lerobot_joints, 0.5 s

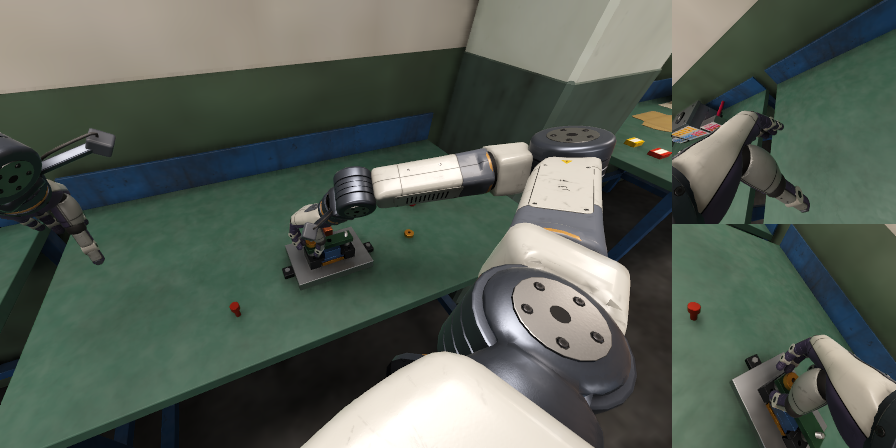R joints 94 86 -109 129 54 -50 49, 455 -329 100, 0 1 -100, 99 14 0, 32, tips 15 24 125, 24 70 126, 7 73 126, -10 41 66, -21 39 60. L joints 83 14 -66 87 47 -96 62, 625 -2 253, 0 0 -100, -100 0 0, 96, tips 15 12 123, 21 -106 124, 4 -106 125, -13 -107 122, -28 -104 102. Torso joints 715. Base. Head -46 43. Camera 107 -59 582, 51 -53 -68, -72 -69 0
{"right_j1.pos": 94.0, "right_j2.pos": 85.8, "right_j3.pos": -108.8, "right_j4.pos": 128.8, "right_j5.pos": 53.5, "right_j6.pos": -50.0, "right_j7.pos": 48.5, "right_grip.pos": 33, "right_thumb_x.pos": 15.1, "right_thumb_y.pos": 24.5, "right_thumb_z.pos": 124.6, "right_index_x.pos": 23.5, "right_index_y.pos": 69.9, "right_index_z.pos": 125.7, "right_middle_x.pos": 6.6, "right_middle_y.pos": 72.9, "right_middle_z.pos": 126.4, "right_ring_x.pos": -9.7, "right_ring_y.pos": 40.5, "right_ring_z.pos": 65.7, "right_little_x.pos": -21.3, "right_little_y.pos": 38.5, "right_little_z.pos": 59.7, "left_j1.pos": 82.9, "left_j2.pos": 13.7, "left_j3.pos": -66.1, "left_j4.pos": 87.5, "left_j5.pos": 46.7, "left_j6.pos": -96.3, "left_j7.pos": 62.0, "left_grip.pos": 100, "left_thumb_x.pos": 15.1, "left_thumb_y.pos": 12.0, "left_thumb_z.pos": 123.1, "left_index_x.pos": 21.1, "left_index_y.pos": -105.7, "left_index_z.pos": 124.2, "left_middle_x.pos": 4.0, "left_middle_y.pos": -106.2, "left_middle_z.pos": 125.3, "left_ring_x.pos": -12.5, "left_ring_y.pos": -106.9, "left_ring_z.pos": 121.6, "left_little_x.pos": -28.1, "left_little_y.pos": -104.4, "left_little_z.pos": 102.2, "t1.pos": 715.5, "forward.pos": 0.0, "left.pos": 0.0, "turn_left.pos": 0.0, "pan.pos": -46.0, "tilt.pos": 43.1}

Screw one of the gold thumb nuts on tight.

{"right_j1.pos": 93.4, "right_j2.pos": 89.4, "right_j3.pos": -107.4, "right_j4.pos": 123.2, "right_j5.pos": 60.4, "right_j6.pos": -46.4, "right_j7.pos": 37.4, "right_grip.pos": 29, "right_thumb_x.pos": 14.9, "right_thumb_y.pos": 24.3, "right_thumb_z.pos": 124.5, "right_index_x.pos": 23.2, "right_index_y.pos": 68.3, "right_index_z.pos": 125.6, "right_middle_x.pos": 6.0, "right_middle_y.pos": 63.7, "right_middle_z.pos": 123.4, "right_ring_x.pos": -9.8, "right_ring_y.pos": 40.6, "right_ring_z.pos": 65.2, "right_little_x.pos": -21.0, "right_little_y.pos": 39.1, "right_little_z.pos": 59.3, "left_j1.pos": 82.9, "left_j2.pos": 13.8, "left_j3.pos": -66.1, "left_j4.pos": 87.5, "left_j5.pos": 46.7, "left_j6.pos": -96.3, "left_j7.pos": 62.0, "left_grip.pos": 100, "left_thumb_x.pos": 15.1, "left_thumb_y.pos": 12.0, "left_thumb_z.pos": 123.1, "left_index_x.pos": 21.1, "left_index_y.pos": -105.7, "left_index_z.pos": 124.2, "left_middle_x.pos": 4.0, "left_middle_y.pos": -106.2, "left_middle_z.pos": 125.3, "left_ring_x.pos": -12.5, "left_ring_y.pos": -106.9, "left_ring_z.pos": 121.6, "left_little_x.pos": -28.1, "left_little_y.pos": -104.4, "left_little_z.pos": 102.2, "t1.pos": 715.5, "forward.pos": 0.0, "left.pos": 0.0, "turn_left.pos": 0.0, "pan.pos": -46.0, "tilt.pos": 43.0}
